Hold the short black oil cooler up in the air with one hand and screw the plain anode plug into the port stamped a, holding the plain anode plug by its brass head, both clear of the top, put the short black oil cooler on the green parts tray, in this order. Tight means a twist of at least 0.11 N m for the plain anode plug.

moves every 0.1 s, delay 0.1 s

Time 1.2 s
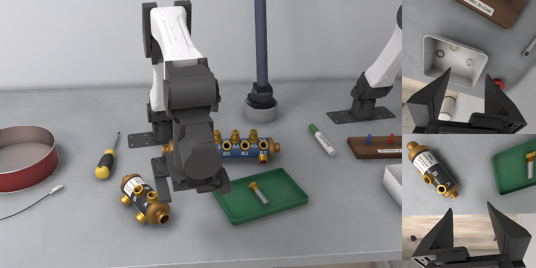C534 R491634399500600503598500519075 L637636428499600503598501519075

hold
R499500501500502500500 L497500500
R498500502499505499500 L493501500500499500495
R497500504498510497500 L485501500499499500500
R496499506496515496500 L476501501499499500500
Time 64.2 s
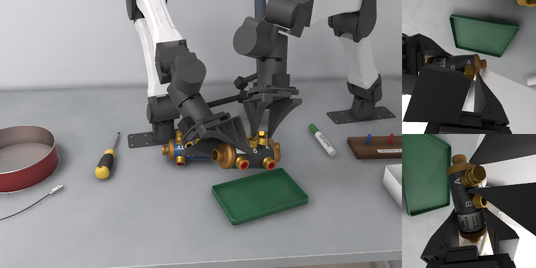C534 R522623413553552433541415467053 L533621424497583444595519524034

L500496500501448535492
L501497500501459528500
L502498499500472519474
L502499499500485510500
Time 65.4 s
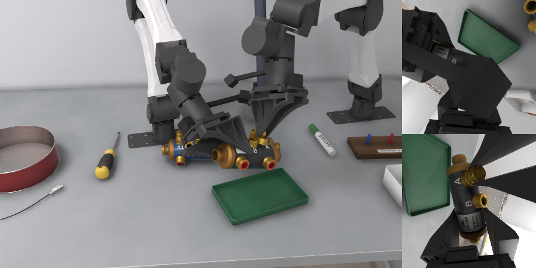C534 R522623413553552433541415466053 L533620424497583444586531541017

hold
L501499499
hold
L499500500500503498519
R510453489483498491500 L500500500500502499500
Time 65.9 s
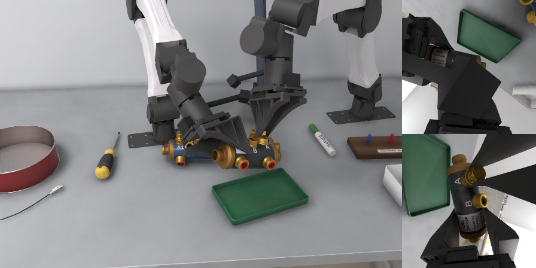C534 R522622413553552433540415466053 L533620424497583444588529538017

R510452489484498490500 L500499500500501500500
L499497503500502499500
L500493506500503498500
L501486508
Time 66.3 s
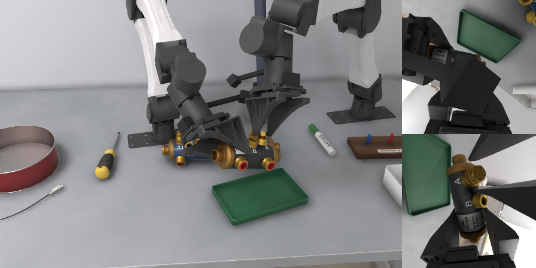C534 R521623413552552432540415465053 L533619425497583444589528537036

R512452490484498489500 L501481511500500500500
R513453489486498489500 L502478511499499501500
R515456489490498488500 L506479508499497501500
R518460489497499488500 L515482499499494501500
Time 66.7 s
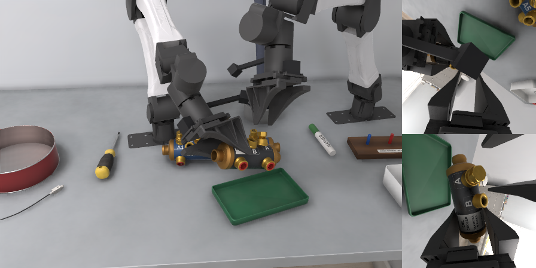C534 R522623413552553433541416464053 L534614428497583444589528537036

R521465489502499487500 L523485490499492501500
R523469489505499486500 L529487484499491501500
R524473488506500486500 L533487478499489501500
R525477487507500486500 L536489476499488501500
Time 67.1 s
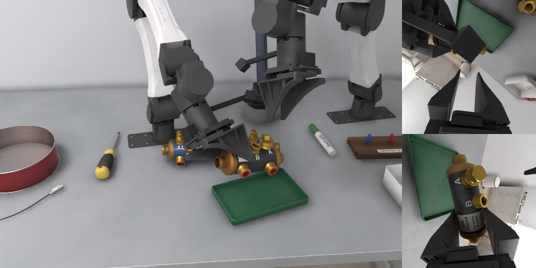C534 R524629415551567446538426444053 L543610423504583444584528547036

R525481487508500486500 L536490476499489501500
R525486488509499486500 L535492477499489500500
R524489489509499487500 L533492478499489500500
R524486489505499487500 L527492483500491500500
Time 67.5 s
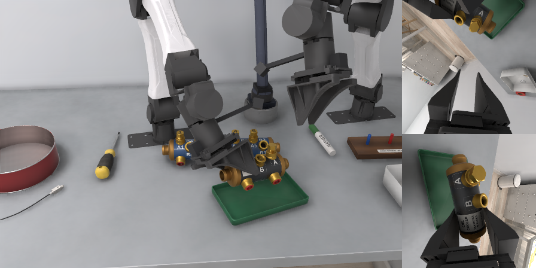C534 R527638415550578462534442426053 L556607414511583445576529558036

R523481489502499487500 L520496487500493500500
R521473488 L512500492
hold
R518465486
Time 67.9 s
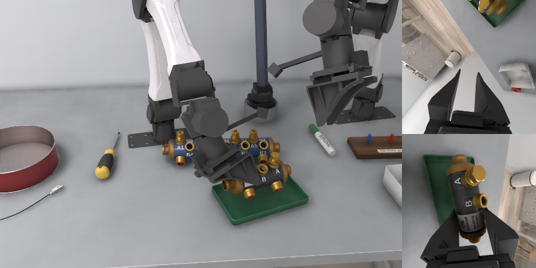C534 R529642416550581469532449420053 L561605411514582445572529562036

hold
R519466487
R520470488490497486500
R521475490490498485500 L501502499
R521481492490498485500
R521486494490498486500
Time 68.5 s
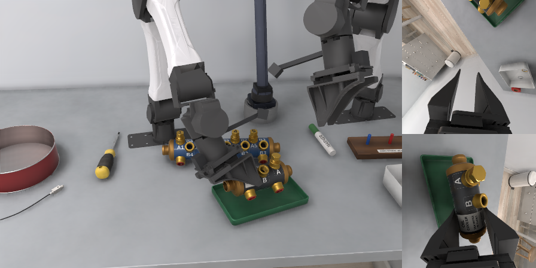C534 R529643416551579467531447421053 L561605411514582445572529562036

R520485493
R519482490
R519478487
R518476486
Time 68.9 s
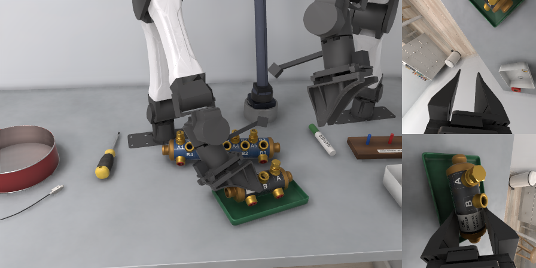C534 R530649418552579467530447421053 L561605411514582445572529562036

R515481490494498490500
R510490496497498494500
R506498500500499497500
R502505504502499499500
R502506504503499500500
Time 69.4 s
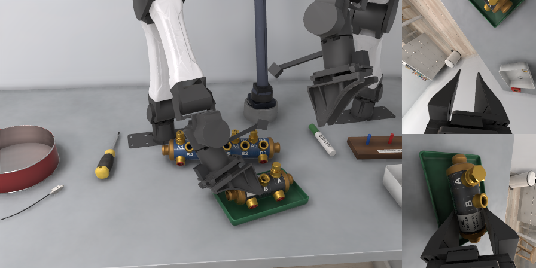C534 R531651418552578466529446421053 L561605411514582445572529562036

R502505505
hold
R501505505502499500500
hold
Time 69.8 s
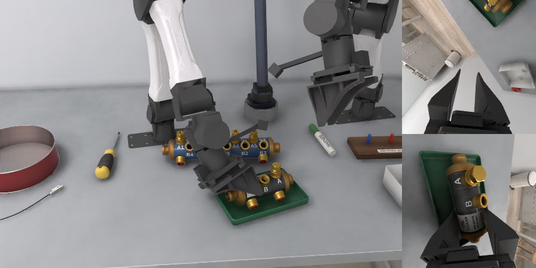C534 R531651418552578467529447420053 L561605411514582445572529562036

R502504504501499500513
R502503503
R502501502500499500500
R500502504
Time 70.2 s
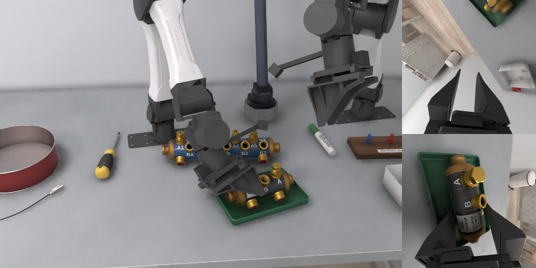C534 R531651417553578466528446421066 L561605411514582445572529562036

R499501504501499501504
R497499504
R496498506501499501505
R493491508
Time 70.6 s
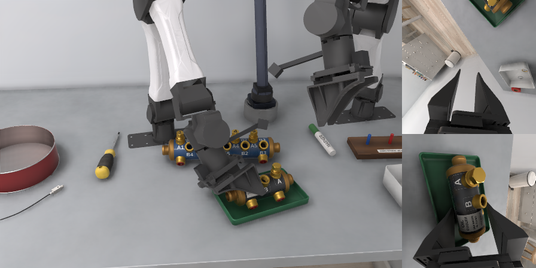C534 R531650417553577466528446421075 L561605411514582445572529562036

R490488511
R488482511
R488478511
R489471509
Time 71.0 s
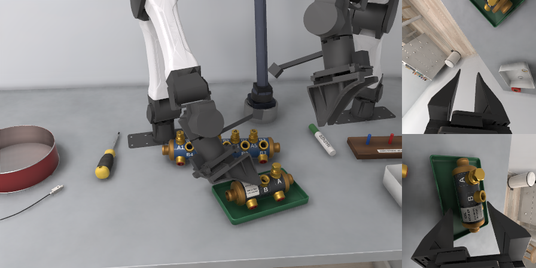C534 R527645421552578466529447421075 L561605411514582445572529563036

R490465507
R492467505
R493474504
R496485503
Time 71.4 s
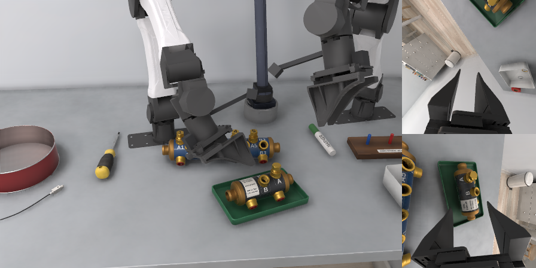C534 R524634423552578467529447421075 L561605411514582445572529562036

hold
hold
hold
R500497499
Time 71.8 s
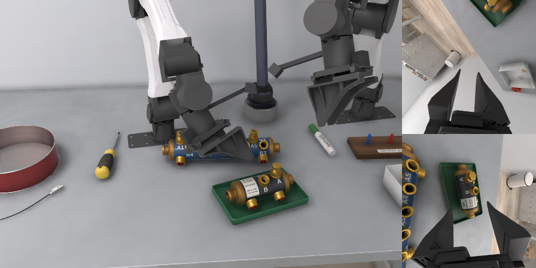C534 R523632424552579467529447420075 L561605411514582445572529562036

hold
hold
hold
hold
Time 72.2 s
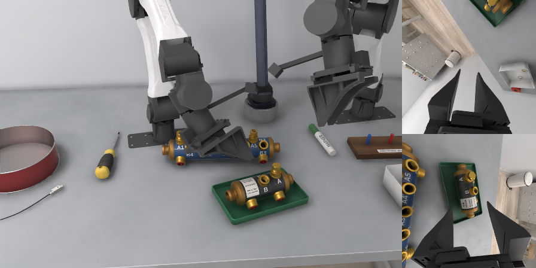C534 R523632424552578467529447420075 L561605411514582445572529563036

hold
hold
hold
hold
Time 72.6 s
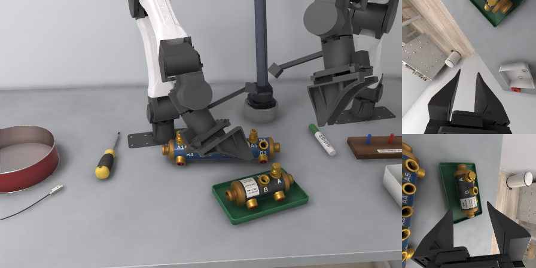C534 R523632424552578467529447420075 L561605411514582445572529563036

done
